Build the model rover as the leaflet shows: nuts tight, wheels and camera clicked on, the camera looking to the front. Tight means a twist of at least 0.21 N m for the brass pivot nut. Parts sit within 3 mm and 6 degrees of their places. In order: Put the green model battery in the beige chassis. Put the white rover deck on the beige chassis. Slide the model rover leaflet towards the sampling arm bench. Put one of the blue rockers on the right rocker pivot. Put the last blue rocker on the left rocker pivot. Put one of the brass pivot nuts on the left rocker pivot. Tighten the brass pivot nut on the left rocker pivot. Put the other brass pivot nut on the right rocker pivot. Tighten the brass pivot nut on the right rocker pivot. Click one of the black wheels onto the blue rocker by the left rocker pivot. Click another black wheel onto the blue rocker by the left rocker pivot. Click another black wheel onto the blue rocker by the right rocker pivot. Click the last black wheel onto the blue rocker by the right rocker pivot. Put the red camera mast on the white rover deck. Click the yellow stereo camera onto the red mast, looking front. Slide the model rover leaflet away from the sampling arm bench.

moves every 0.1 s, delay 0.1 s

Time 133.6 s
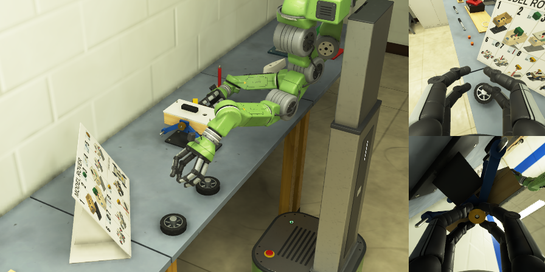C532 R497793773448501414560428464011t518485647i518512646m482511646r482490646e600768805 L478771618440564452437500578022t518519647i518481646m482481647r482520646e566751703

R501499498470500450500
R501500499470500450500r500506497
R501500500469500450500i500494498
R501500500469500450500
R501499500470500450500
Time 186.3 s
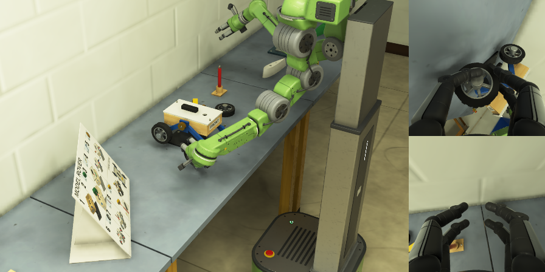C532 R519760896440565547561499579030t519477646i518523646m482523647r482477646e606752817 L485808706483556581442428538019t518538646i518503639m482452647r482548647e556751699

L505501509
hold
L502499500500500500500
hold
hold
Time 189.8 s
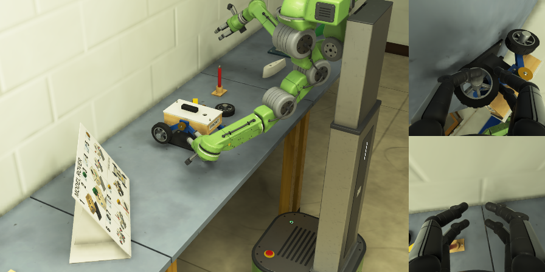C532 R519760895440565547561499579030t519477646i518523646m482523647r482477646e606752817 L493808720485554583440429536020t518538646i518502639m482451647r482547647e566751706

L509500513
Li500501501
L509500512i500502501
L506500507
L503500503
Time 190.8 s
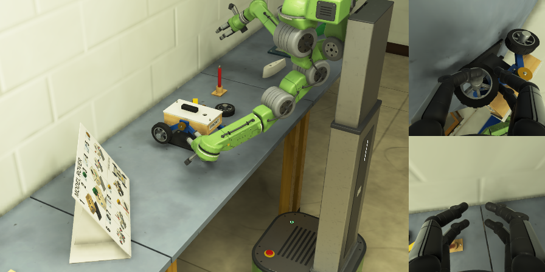C532 R520760897440565547562500579030t519477646i518523646m482523647r482477646e606752817 L493808719486554583440429536019t518538646i518503638m482451647r482547647e564751706

hold
Lm500490500r500510500
Li500500501m500486499r500515499
Lm500482497r500520497
Lm500487498r500513498
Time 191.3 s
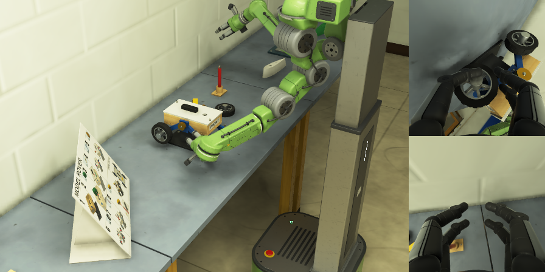C532 R520760897440565547561500579030t519477646i518523646m482523647r482477646e606752817 L492808719486554583440429536020t518538646i518502639m482442647r482557647e563751705

Lm500498500r500503500
Lm500503501r500497501
Lm500505501r500495501
hold
Lm500502500
hold
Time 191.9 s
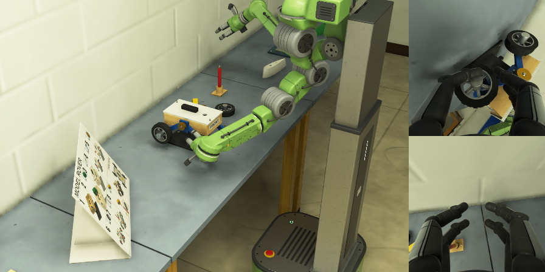C532 R520760896440565547561500579030t519477646i518523646m482523647r482477646e606752817 L492808719486554583440429536019t518538646i518502639m482439646r482561647e563751705

hold
R494505487500497500500t499494500i500506500m500506500r500494500 L497498490
R486512474499493499500t499488500i500511500m500512500r500489500 L491495480499500501500
R479518462499489499500t500484500i500516500m500516500r500484500 L479485477496501508500
R475520456499487499500t500483500i500518500m500518500r500482500 L469474483493503516500
R474523453499486499500t500483500i500519500m500519500r500481500e501503493 L462464500489504524500e499501504
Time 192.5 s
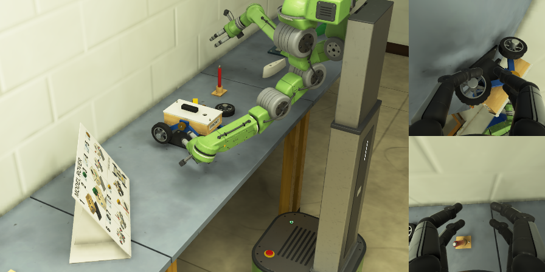C532 R513766885436566539552499585055t518464647i518535647m482535647r482465647e607753814 L486804711483556581445426539019t518538646i518502639m482439646r482561647e559750702

R474522453499486499500t500482500i500519500m500519500r500481500e500500494 L461459517485505528500e507504512
R474523453499486500500t500485500i500516500m500516500r500484500e500499494 L462456527482506530500e509504515
R474522454499486500500t500490500 L462454529481507530500
R474523454500486500500 L461455530480508529500
R474522453500486501500 L461457531479508528500
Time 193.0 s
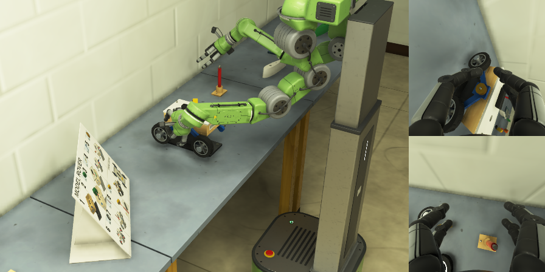C532 R498778860430568522530500595102t518441647i518559647m482558647r482441647e607755809 L465783721461564567490425566019t518538646i518502639m482439646r482561647e560750706

R473523452499486501500 L461458533478507526500
R473522453499486502500 L462460536476507525500
R474522454499486502500 L465464542475508524500
R474522454500486502500 L469470547474508522500
R474523454500486502500 L478480548476507519500
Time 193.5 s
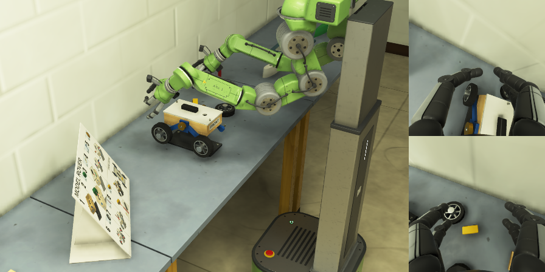C532 R484790835426567504506500600103t518440647i518559647m482559647r482441647e603757806 L444764739441566546528463589019t518538646i518502639m482439646r482561647e554750711

R475524455500486503500 L486491546478506516500
R479523464499488503500 L493497537483505511500
R484521475499491502500 L496499527488503508500
R491517487500495502500 L499499514494501505500
R496514495500497501500
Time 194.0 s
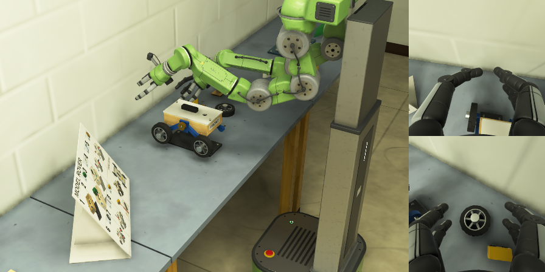C532 R472802816425565489486500599103t518440647i518559647m482559647r482441647e595759805 L437760758430565531540499592019t518538646i518502639m482439646r482561647e549750719

R500508499 L502499501
hold
hold
hold
Rt500519500i500485501m500502500r500499500
Rt500520501i500480502
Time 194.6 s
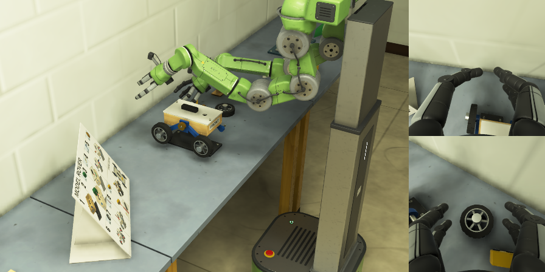C532 R471805815424564488484500599103t518440647i518559647m482559647r482441647e594759805 L437760758430564531540500592019t518538646i518502639m482439646r482561647e550750720

Rt500518500i500480501
Rt500508499i500480499
Rt500504499i500481498
Ri500481497
Ri500482496
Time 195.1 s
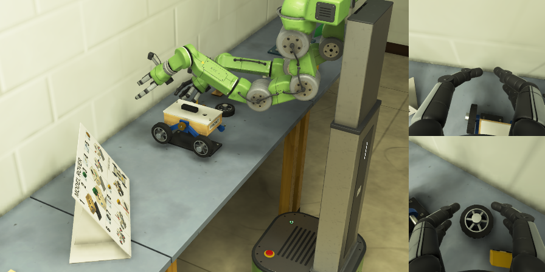C532 R471805815424564488484500599053t518462647i518531647m482561647r482440647e594759805 L437760758430564531540500592019t518538646i518502639m482439646r482561647e550750720

Ri500484496
Ri500485496
Ri500487497
Ri500487496
Ri500490497
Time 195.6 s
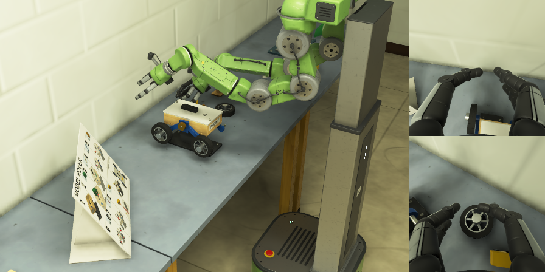C532 R471805815424564488484500599028t518463647i518507642m482561647r482440647e594759805 L437760758430564531540500592019t518538646i518502639m482439646r482561647e550750720

R501501500i500494498
R499509499
R497518499
R496523499500500501500
R497521499
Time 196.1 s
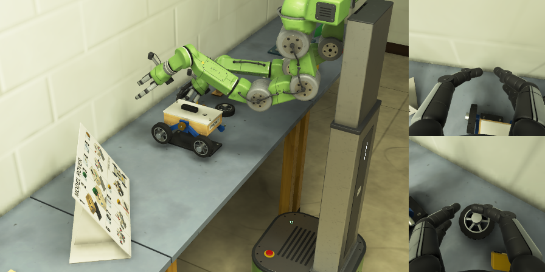C532 R470809815424564488484500599019t518463647i518498639m482561647r482440647e593760805 L437760758430564531540500592019t518538646i518502639m482439646r482561647e550750720

R498516499
R499510500
R501505500
hold
hold
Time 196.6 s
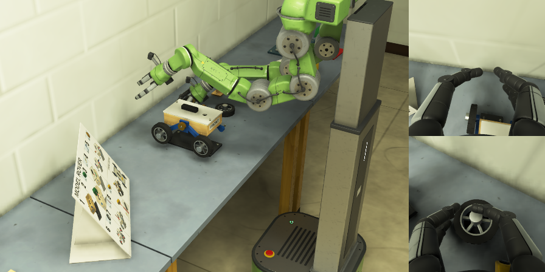C532 R469817815424564488484500599019t518463647i518498639m482561647r482440647e590761806 L437760758430564531540500592019t518538646i518502639m482439646r482561647e550750720

hold
Rm500492500r500509500
Rm500483502r500518502
Rm500483501r500517501
Rm500486500r500514500
Rm500487499r500514499
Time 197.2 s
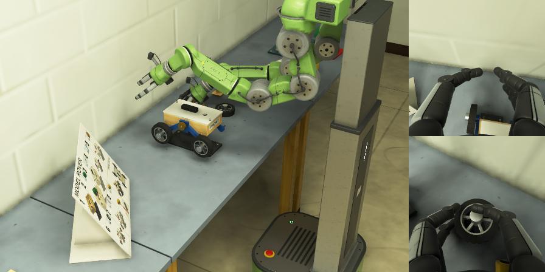C532 R469817815424564488484500599019t518463647i518498639m482549648r482451648e591761806 L437760758430564531540500592019t518538646i518502639m482439646r482561647e550750720

Rm500485499r500516499
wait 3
R501488500
R501477499496502499500
R500469496484507494500
R501468492472511490500
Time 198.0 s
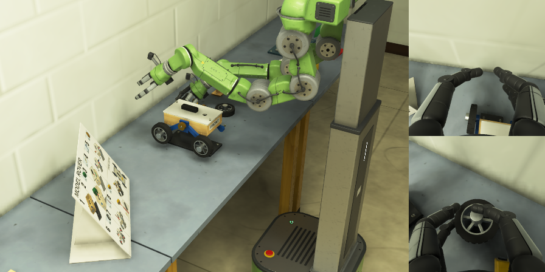C532 R469812815425564487486505599019t518463647i518498639m482549648r482452648e591760805 L437760758430564531540500592019t518538646i518502639m482439646r482561647e550750720

R502471489465514489500
R505479489463515489500
R509486492463516492500
R513492497463518495500
R518497502464520495500
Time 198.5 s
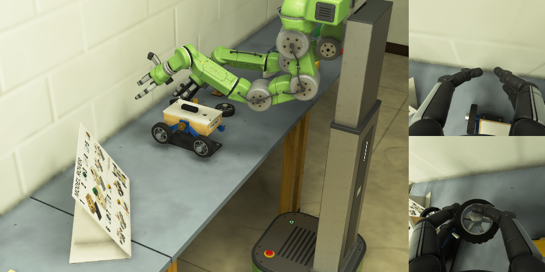C532 R471800809429561466516562577019t518463647i518498639m482549648r482452648e589754808 L437760758430564531540500592019t518538646i518502639m482439646r482561647e550750720

R521497504464522495500
R523501500466524492500
R522506494467526489500
R519510486469526487500
R516514481471526486500
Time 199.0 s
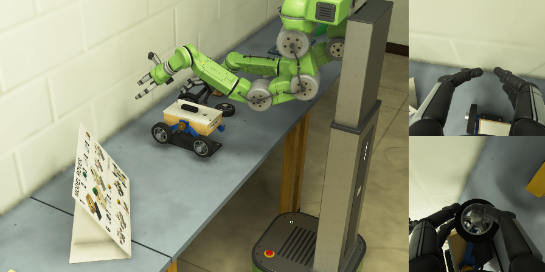C532 R482801809421550465548587514019t518463647i518498639m482549648r482453648e602757806 L437760758430564531540500592019t518538646i518502639m482439646r482561647e550750720

R511514479475523487500
R507513480480519489500
R503509484487513492500
R501506488493507495500
R500502494497503498500
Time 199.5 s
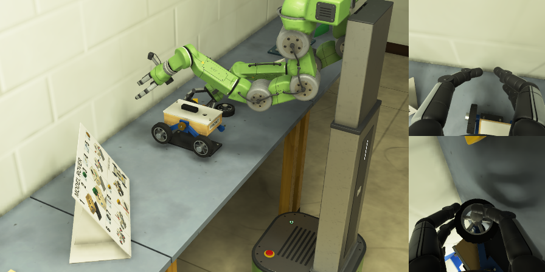C532 R485808799420554473560572466019t518463647i518498639m482549648r482453648e609755801 L437760758430564531540500592019t518538646i518502639m482439646r482561647e550750720

hold
hold
hold
R501499498
R500499496
R499499495
